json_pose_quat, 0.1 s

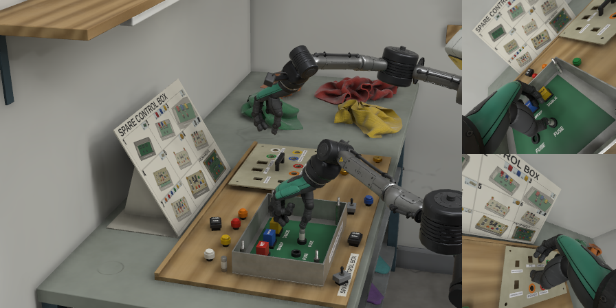R 659 -39 186, 0 -1 -100, 88 -48 1, 26, tips 15 26 124, 24 68 125, 6 67 125, -10 40 66, -21 39 60. L 524 240 70, -1 0 -100, -98 18 1, 31, tips 14 -23 124, 24 -69 125, 7 -69 125, -10 -41 66, -21 -39 59. Base. Camera 162 1782 898, 29 -88 -38, -95 -31 -2
{"right": {"position": [0.659, -0.039, 0.186], "rotation": [0.004, 0.859, 0.512, -0.001], "gripper": 0.026, "thumb": [0.015, 0.026, 0.124], "index": [0.024, 0.068, 0.125], "middle": [0.006, 0.067, 0.125], "ring": [-0.010, 0.040, 0.066], "little": [-0.021, 0.039, 0.060]}, "left": {"position": [0.524, 0.240, 0.070], "rotation": [0.004, 0.640, -0.769, -0.001], "gripper": 0.031, "thumb": [0.014, -0.023, 0.124], "index": [0.024, -0.069, 0.125], "middle": [0.007, -0.069, 0.125], "ring": [-0.010, -0.041, 0.066], "little": [-0.021, -0.039, 0.059]}, "base": [0.000, 0.000, 0.000]}

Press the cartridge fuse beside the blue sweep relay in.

{"right": {"position": [0.661, -0.038, 0.186], "thumb": [0.015, 0.027, 0.124], "ring": [-0.010, 0.040, 0.065]}, "left": {"position": [0.524, 0.240, 0.055], "gripper": 0.029, "thumb": [0.015, -0.025, 0.125]}, "base": [0.000, 0.000, -0.001]}
